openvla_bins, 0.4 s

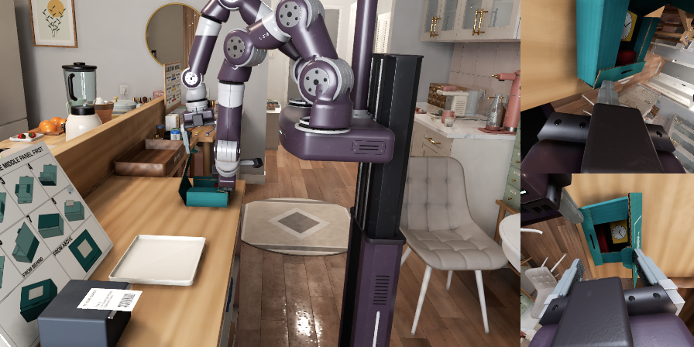R -181 -84 1419, 13 95 28, -99 13 2, 94. L -101 40 1383, -5 47 88, 2 -88 47, 0. Base. Camera 498, 4 -96 -28

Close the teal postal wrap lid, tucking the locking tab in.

147 161 138 128 125 138 255 129 128 128 128 128 128 0 128 128 128
